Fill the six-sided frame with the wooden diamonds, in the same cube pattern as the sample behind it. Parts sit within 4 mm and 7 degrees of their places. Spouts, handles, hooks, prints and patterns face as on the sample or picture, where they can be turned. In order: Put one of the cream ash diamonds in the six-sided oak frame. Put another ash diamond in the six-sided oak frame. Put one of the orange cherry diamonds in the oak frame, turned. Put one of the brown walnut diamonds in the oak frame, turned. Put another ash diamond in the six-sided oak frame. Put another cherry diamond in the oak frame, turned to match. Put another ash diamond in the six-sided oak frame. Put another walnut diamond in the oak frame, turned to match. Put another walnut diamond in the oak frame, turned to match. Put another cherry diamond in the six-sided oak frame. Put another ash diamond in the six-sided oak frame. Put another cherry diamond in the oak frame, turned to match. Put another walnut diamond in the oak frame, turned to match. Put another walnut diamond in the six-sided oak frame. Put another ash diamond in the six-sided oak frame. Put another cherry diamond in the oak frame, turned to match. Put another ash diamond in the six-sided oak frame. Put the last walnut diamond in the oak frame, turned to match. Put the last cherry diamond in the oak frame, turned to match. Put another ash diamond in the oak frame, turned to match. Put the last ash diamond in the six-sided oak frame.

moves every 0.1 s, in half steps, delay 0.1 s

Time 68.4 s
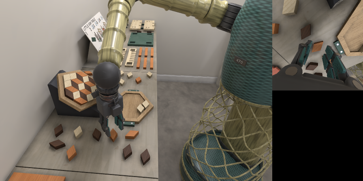C536 R477631373500600501580499559045e493524482

hold
hold
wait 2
R502510500500498500500
R500520500
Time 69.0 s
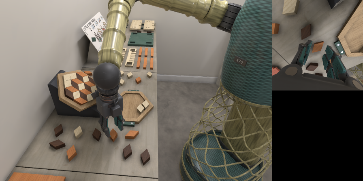C536 R477631374500600500580500559045e493524482

R500528500500498500500
R500528498
R500520498
R500510500
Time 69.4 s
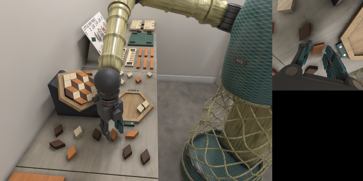C536 R477636374500600500580500560045e493527481

hold
hold
R500500500500500500484
hold
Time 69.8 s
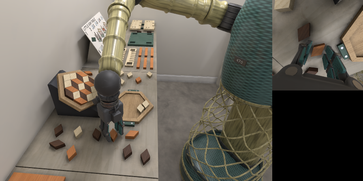C536 R476637374500600500580500560045e492528481

hold
hold
hold
hold
R502484501500500500490
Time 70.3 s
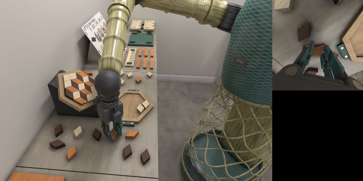C536 R476638374500600500580500560030e492528481

R505470505500504500490
R508464508500518500490
R513464513500530500500
R516470517500536500500
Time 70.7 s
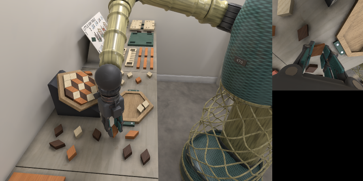C536 R478632375500600500585500553030e493525483

R518474523500536498500
R520478526500538498500
R521482528500538500500
R523486529500536500500
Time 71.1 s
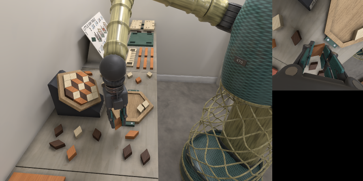C536 R482626381500600500597500524030e495517489

R524490531500536500500
R524496531502536500500
R524500531501538498500
R523498529500538498500
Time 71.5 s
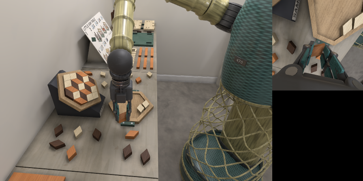C536 R487625388500600500600500496030e497512494

R526500531500536500500
R526500531500536500500
R524504531500536500500
R524508531502536500500
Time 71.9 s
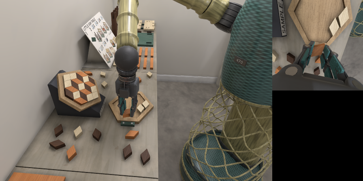C536 R492625395500600499595500469030e499507499

R523510528501536498500
R518514523500532498500
R512516516500526500500
R508512508500518500500
